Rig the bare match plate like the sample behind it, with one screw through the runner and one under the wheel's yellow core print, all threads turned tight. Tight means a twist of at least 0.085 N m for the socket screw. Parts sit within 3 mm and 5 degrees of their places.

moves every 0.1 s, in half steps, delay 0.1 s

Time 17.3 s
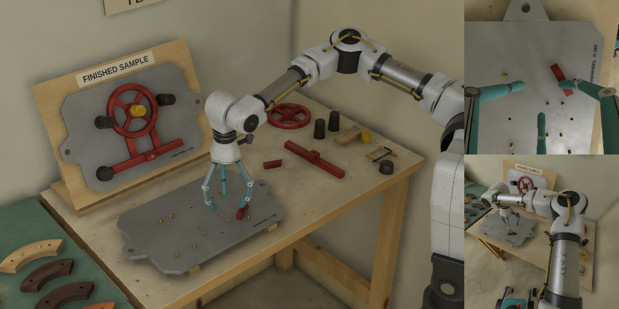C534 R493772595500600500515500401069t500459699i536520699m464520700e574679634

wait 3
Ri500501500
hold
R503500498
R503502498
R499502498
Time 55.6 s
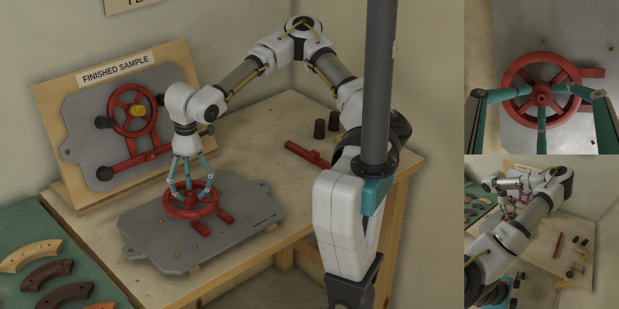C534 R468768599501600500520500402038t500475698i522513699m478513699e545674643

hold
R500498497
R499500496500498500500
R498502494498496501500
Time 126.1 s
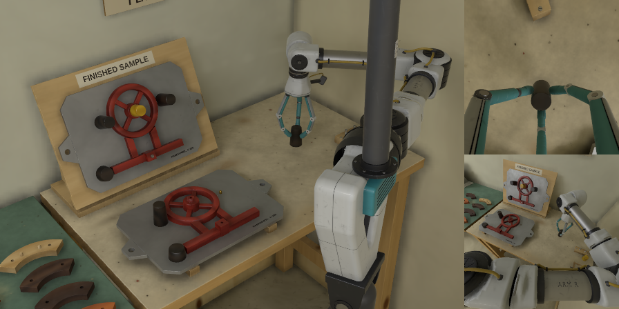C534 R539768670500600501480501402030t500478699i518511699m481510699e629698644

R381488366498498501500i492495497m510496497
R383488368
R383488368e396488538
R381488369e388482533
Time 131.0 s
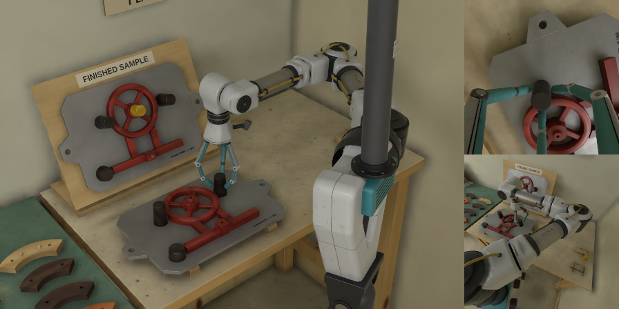C534 R488769615499600501481500402044t500472699i524515699m476514699e571697654

Ri502500500
Rm499500500
hold
R500488497
R500474497
R502456499
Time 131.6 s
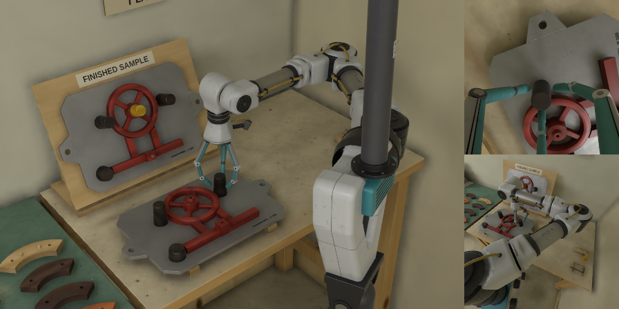C534 R488768615499600500481500402046t500471699i526515699m474515699e571697654

R506446501500500500500
R521446512
R544454530
R570462553
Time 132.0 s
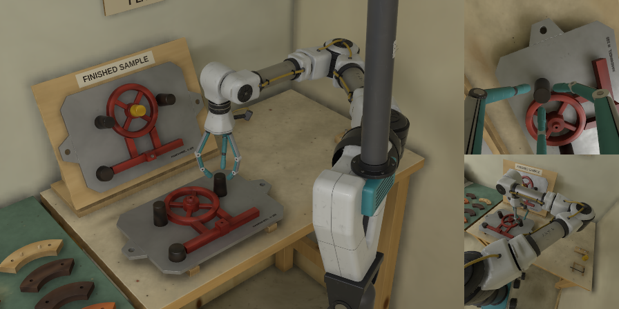C534 R492759618499600500481500402046t500471699i526515699m474515699e575694654

R596470572e623496503
R612478584499500498500e644502498
R620482591e649504489
R616486586e641510480
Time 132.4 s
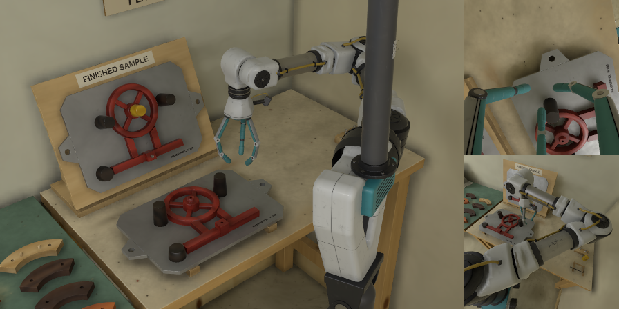C534 R507756629499600500481500402046t500471699i526515699m474515699e595694654

R602488577e625508479
R583490561
R559494541
R536494526
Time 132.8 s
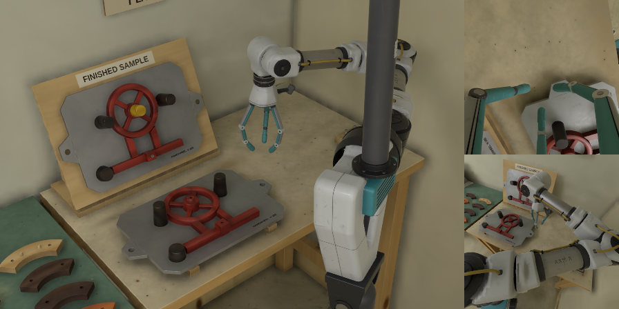C534 R521755641499600499481499402046t500471699i526515699m474515699e612695651

hold
hold
hold
hold
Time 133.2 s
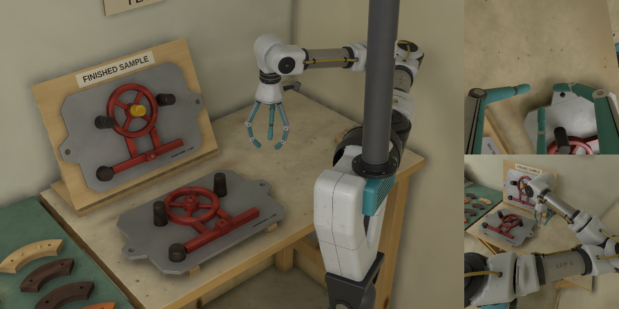C534 R523755642499600500481500402046t500470699i526515699m474515699e614695650

Rt500499500
Rt500490503i508505503m491505503
Rt500469505i527516505m473516505
Rt500455503i544526502m455526502
Rt500454499i546527497m454527497
Rt500464496i531518495m469518495
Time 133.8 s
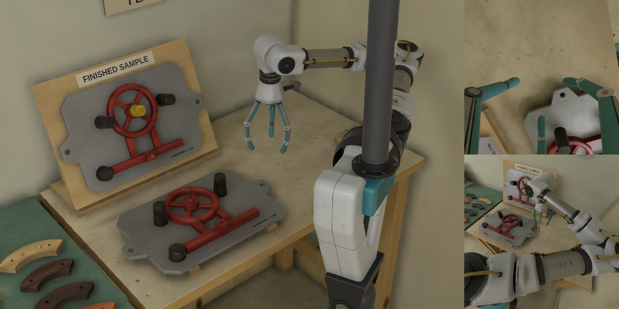C534 R523755642499600500481500402128t500431704i561536704m438536704e614695650

Rt500480496
hold
hold
R503498498t500503500i498499500m502499500
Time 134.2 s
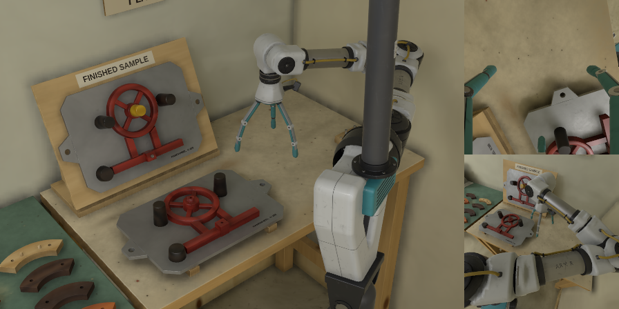C534 R523755642499600500481500402175t500403699i583548700m417548700e614695650

R506498501t500509500i493496500m507496500
R510500503t500512500i490494500m510494500
R512500506t500512500i490494500m509495500
R516502508t500512500i491494500m509495499
R518502512t500512500i491494500m509495500
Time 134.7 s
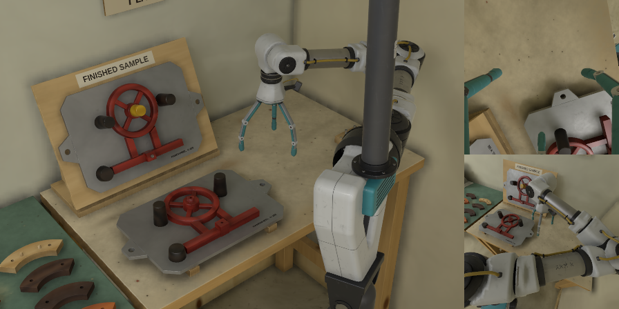C534 R525755643499600500481500402152t500418700i571541700m428542700e616696650

R522504514t500512500i491494500m509495500
R524504517500498500500t500512500i490495500m510494500
R528506519t500512500i490495500m509494500
R531506522t500512500i490495500m509494500
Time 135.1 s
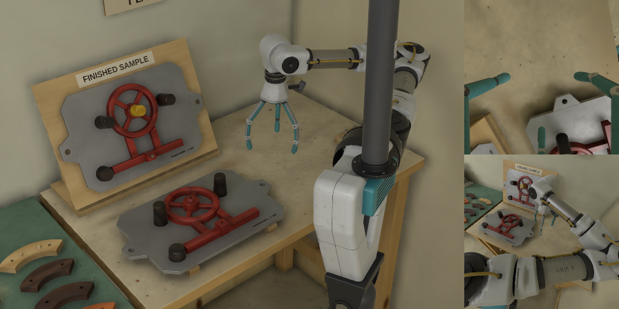C534 R528756646499600500481499402122t500434700i559534700m440534700e620696648

R535508524t500512500i490494500m510494500
R536508526t500512500i490494500m510495500
R540508528500498500500t500512500i490494500m510495500
R540508528t500512493i490494500m510494500
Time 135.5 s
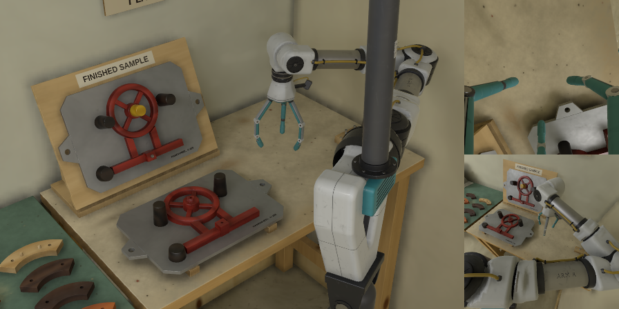C534 R533758650499600499482499402092t500450700i546527700m452527700e626697646

R541510530t500512482i490494493m510494498
R541510530502498499500t500512471i490494483m510494487
R541510530t500511476i490494473m510494477
R543510528t500511487i490495476m510494472
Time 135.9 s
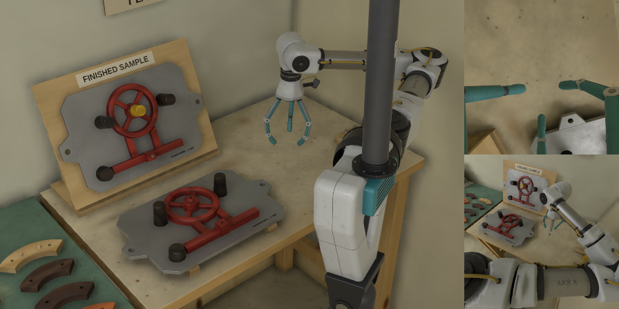C534 R540760656499600499483499401058t500468675i531518687m467519692e631698643

R543510528500498500500t500511497i491495485m509495481
R543508528t500506500i491495495m509495491
R541508530t500505500i495497499m508496498
R540508528502498499500t500503500i496497500m505497500
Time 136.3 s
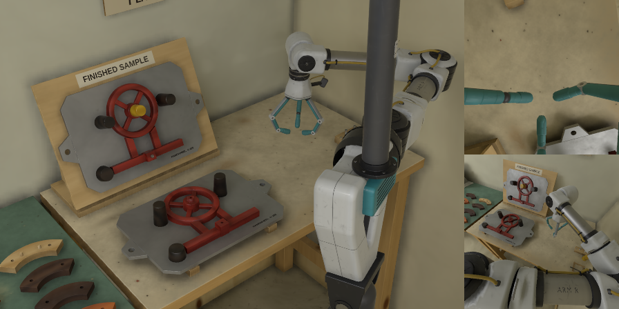C534 R547762661499600499484499401032t500479668i519512668m479512668e637698640

R540510528i496498500m504497500
R541510530502498499500t500503498i496498498m503498498
R541510530500498500500t500501500i498499500m502499500
R541508530m501500500
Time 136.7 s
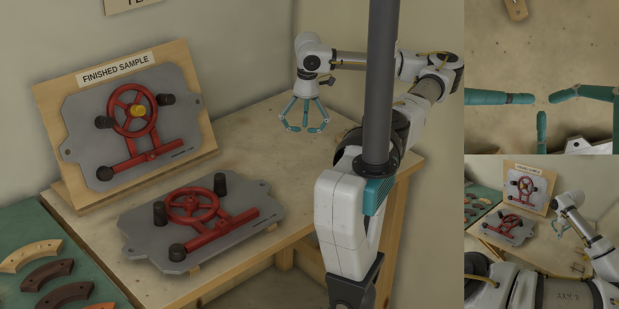C534 R554764666500600499485499401021t500483667i515509667m485508667e641698637

R541508530501498502500e524506482
R541508530e526510481
R541510530501498502500
R543510528500498500500
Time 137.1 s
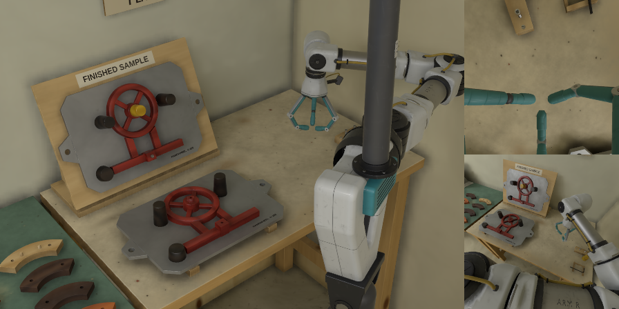C534 R560766672499600500486499401022t500483668i515509668m485509667e645699634

R540510528
R540510528502498499500
R541510530502498499500
R543510528
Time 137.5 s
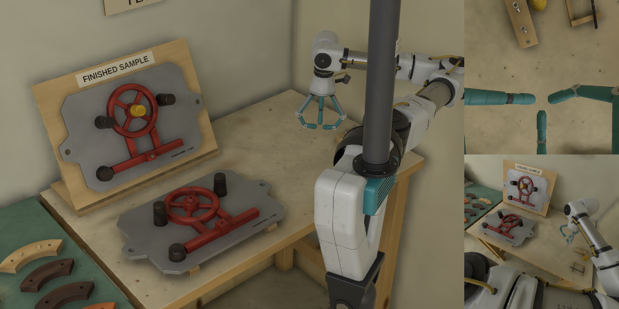C534 R567768677499600500487499401022t500483668i515509668m485509667e647700632

R543508528500498500500
R541508530500498500500
R541510530
R541510530502498499500
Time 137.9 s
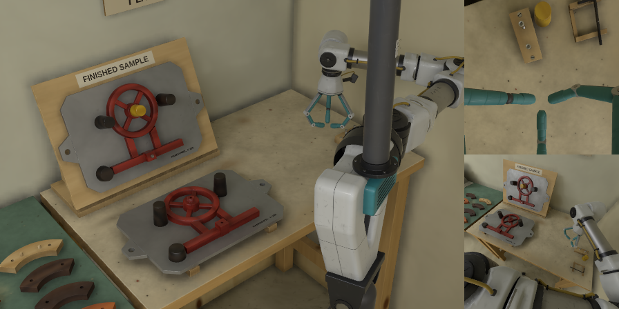C534 R573770682499600499488499401022t500483668i515509668m485509667e650699630

R540512528
R540512528500498500500
R540512528500498500500
R539512526e509504491
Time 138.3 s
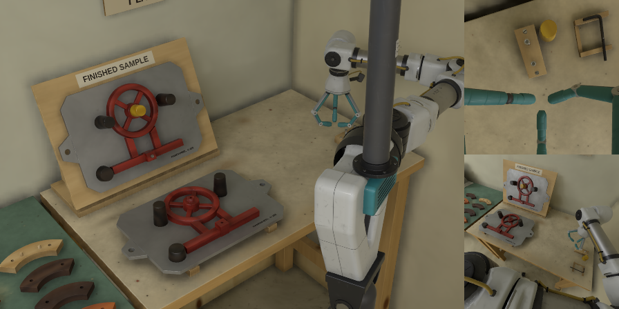C534 R579772686499600499489499401022t500483668i515509668m485509667e651699628

R536514526e505506496
R534514523
R530514521503498500500
R527514517
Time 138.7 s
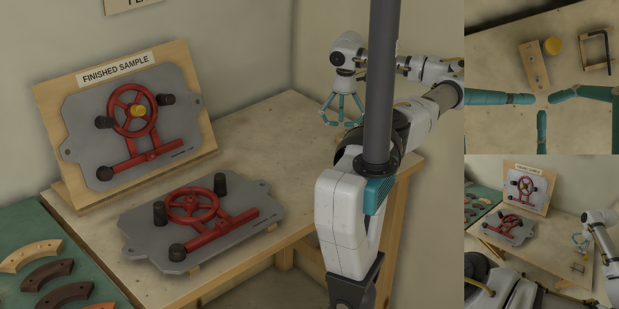C534 R584774691499600499489499401022t500483668i515509668m485509667e652700627

R522514514
R517514510500500500500
R513514508
R510512503
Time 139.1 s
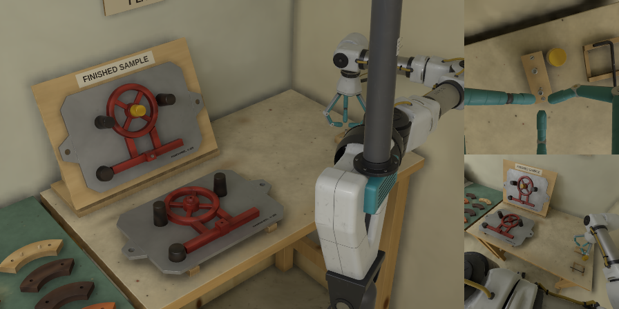C534 R588778694499600500490500400022t500483668i515509668m485509667e653700627

R506510501
hold
R502502499
hold
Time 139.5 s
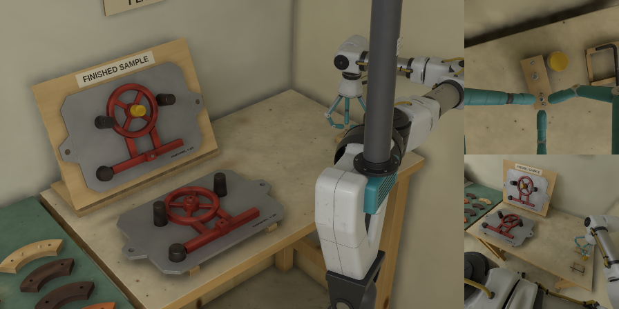C534 R589779694499600500490499400022t500483668i515509668m485509667e653699627

hold
hold
R499512496502498499500
R499526496t500502500i498499500m502499500
R499530496t500503499i497498499m503498499
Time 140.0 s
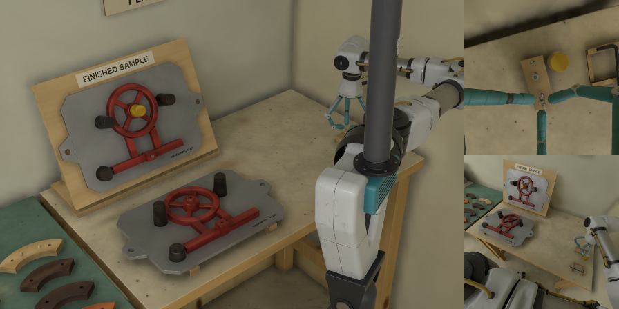C534 R589781694500600500491500400021t500483668i515509668m485509667e652699627

R500526497t500502500i498499500m502499500
R500516497
hold
hold
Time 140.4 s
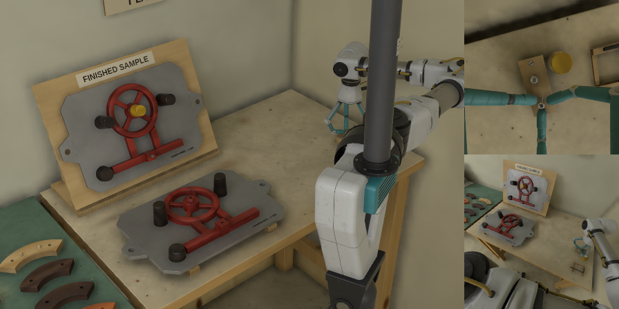C534 R589785694500600500491500400017t500485668i513508668m487508667e652699627

hold
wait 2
R500494497t500503500i498498500m502499500
Rt500505500i496497500m504497500
Rt500505500i496497500
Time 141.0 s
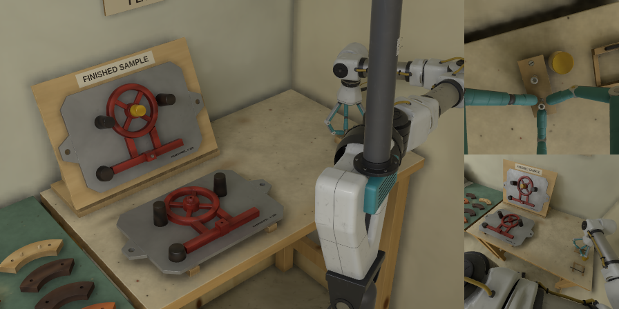C534 R589785694500600500491500400010t500489668i510506668m490506667e652699627

Rt500505500i495498500m504498500
Rt500505500i495498500m504498500
Rt500502498i497498498m503498498
Rt500505495i493495494m508495494
